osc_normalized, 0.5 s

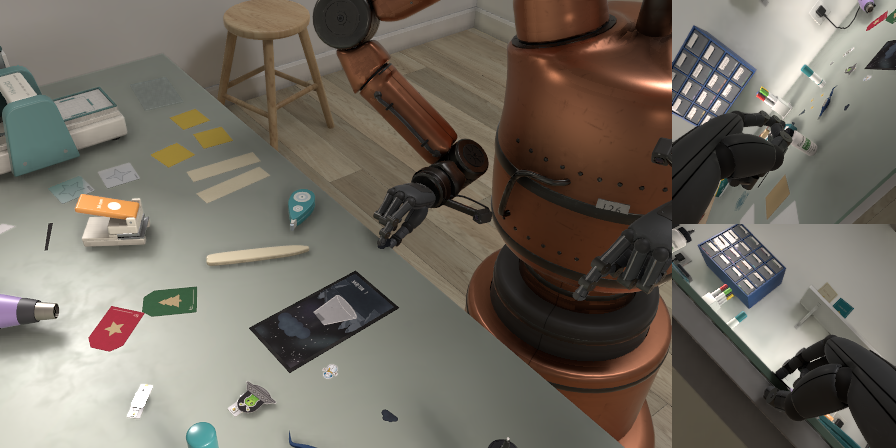R 394 -196 -7, 82 -6 -57, 57 -5 82, 3, tips 13 32 103, 13 58 105, 5 36 59, -8 34 52. L 485 130 153, 31 -11 -95, -89 33 -33, 0, tips 28 -66 80, 24 -92 102, 4 -34 54, -8 -31 49. Camera 1056 185 643, -63 -45 -63, -58 81 0

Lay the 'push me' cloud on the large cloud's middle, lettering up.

[0.007, 0.001, 0.011, 0.000, 0.000, 0.000, 1.00, 0.002, 0.021, -0.006, -0.002, -0.027, -0.001, 0.000, 0.000, 0.000, 0.000, 0.000, 0.000, 0.000, 0.000, 0.000, 0.000, 0.000, 0.000, 1.00, 0.000, 0.000, 0.000, 0.000, 0.000, 0.000, 0.000, 0.000, 0.000, 0.000, 0.000, 0.000]
